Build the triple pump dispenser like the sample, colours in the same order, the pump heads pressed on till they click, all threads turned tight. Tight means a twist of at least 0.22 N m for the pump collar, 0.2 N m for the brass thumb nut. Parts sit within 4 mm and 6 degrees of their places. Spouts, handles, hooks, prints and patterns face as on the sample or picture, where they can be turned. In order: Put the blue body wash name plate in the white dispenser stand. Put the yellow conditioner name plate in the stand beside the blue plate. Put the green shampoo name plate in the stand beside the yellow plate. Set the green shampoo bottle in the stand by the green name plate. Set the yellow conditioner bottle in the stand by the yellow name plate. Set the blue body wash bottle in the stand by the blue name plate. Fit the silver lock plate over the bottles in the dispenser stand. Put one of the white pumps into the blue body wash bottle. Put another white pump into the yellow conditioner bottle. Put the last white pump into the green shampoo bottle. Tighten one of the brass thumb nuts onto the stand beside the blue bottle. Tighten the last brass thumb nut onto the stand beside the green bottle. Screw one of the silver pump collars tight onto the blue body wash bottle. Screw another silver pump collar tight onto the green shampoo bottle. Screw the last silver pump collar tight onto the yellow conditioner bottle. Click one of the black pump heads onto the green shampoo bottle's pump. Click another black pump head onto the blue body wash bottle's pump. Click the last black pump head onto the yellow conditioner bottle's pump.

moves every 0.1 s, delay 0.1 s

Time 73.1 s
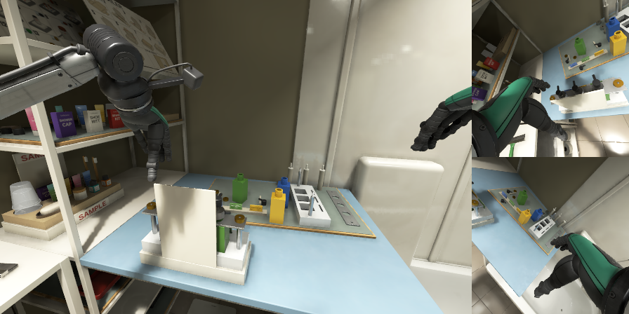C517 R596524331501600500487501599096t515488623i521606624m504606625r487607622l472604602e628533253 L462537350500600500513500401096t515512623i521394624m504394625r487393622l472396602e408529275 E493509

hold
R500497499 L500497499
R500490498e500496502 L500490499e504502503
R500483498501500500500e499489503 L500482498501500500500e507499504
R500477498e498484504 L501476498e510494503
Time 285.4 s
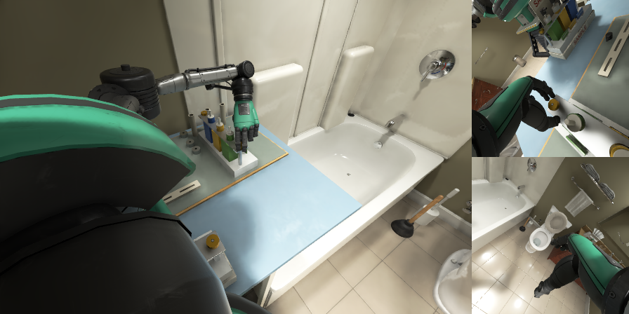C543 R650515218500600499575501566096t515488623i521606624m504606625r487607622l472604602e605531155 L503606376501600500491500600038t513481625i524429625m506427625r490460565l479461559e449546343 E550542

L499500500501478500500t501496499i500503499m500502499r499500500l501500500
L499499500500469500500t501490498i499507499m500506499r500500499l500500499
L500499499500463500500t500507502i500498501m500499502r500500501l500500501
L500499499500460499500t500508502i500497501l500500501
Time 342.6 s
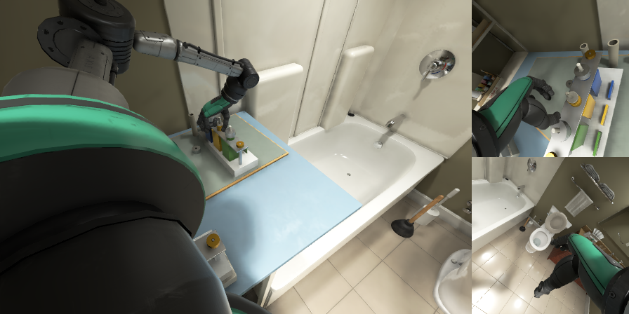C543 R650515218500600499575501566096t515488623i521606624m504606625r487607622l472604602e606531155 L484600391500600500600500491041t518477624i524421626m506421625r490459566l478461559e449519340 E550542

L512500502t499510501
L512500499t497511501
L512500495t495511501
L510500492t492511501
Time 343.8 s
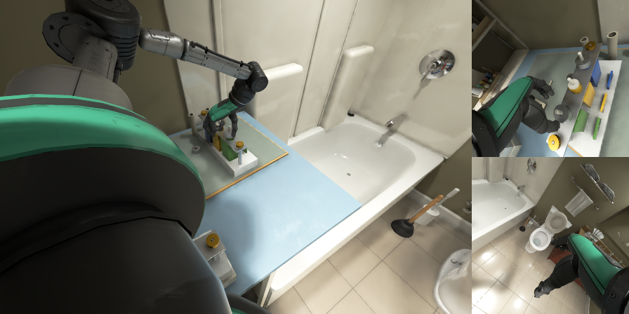C543 R650515218500600499575501566096t515488623i521606624m504606625r487607622l472604602e606531155 L489601385500600500600500491055t509491624i524421626m506421625r490459566l478461559e450518340 E550542

L490500503t505493500
L490500506t506493500
L491500509t508492500
L495500511t509493500
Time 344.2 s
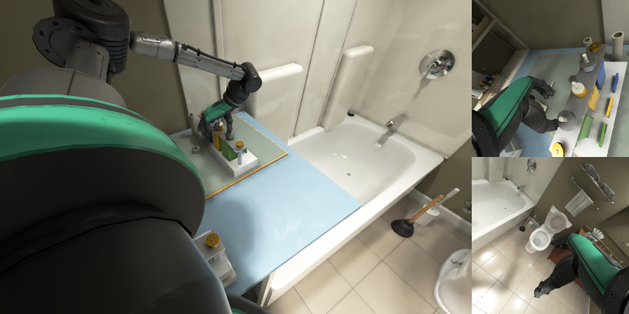C543 R650515218500600500575501566096t515488623i521606624m504606625r487607622l472604602e606531156 L485601385500600500600500491051t508487624i524421626m506421625r490459566l478461559e446519340 E550542

L498500513t510497501
L502500513t510500501
L506500512t509504501
L506500508t506506501
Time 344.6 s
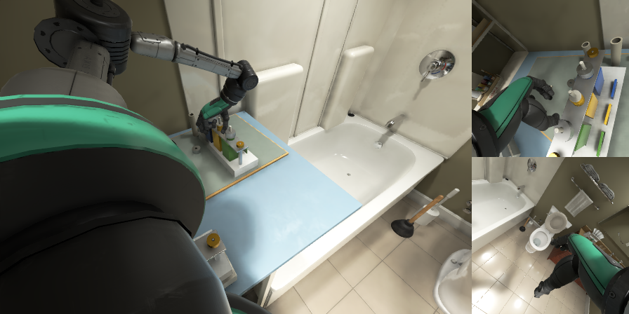C543 R650515218500600499575501566096t515488623i521606624m504606625r487607622l472604602e606531155 L483601390500600500600500491042t515478624i524421626m506421625r490459566l478461559e447519340 E550542

Lt504508501
L503500501t501509501
Lt499510501
Lt498511501
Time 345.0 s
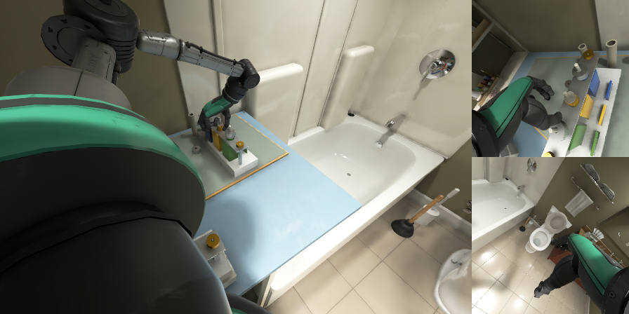C543 R650515218500600499575501566096t515488623i521606624m504606625r487607622l472604602e606531155 L484601392500600500600500491043t520479624i524421626m506421625r490459566l478461559e449519340 E550542

Lt497512500
L505500501t496513500
L509500502t495513500
L513500501t494514500
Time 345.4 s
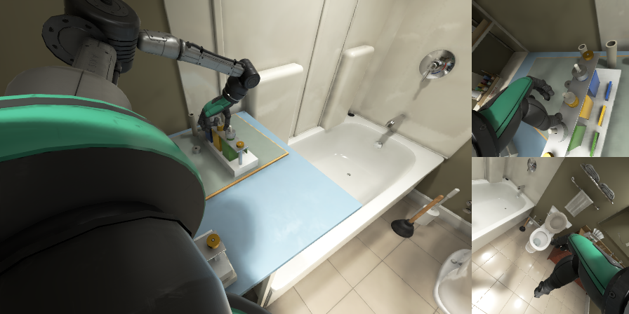C543 R650515218500600499575501566096t515488623i521606624m504606625r487607622l472604602e606531155 L485601392500600500600500492044t520480624i524421626m506421625r490459566l478461559e450519340 E550542

L514500498t492514500
L513500494t490512500
L511500492t490509499
L507500490t489504499
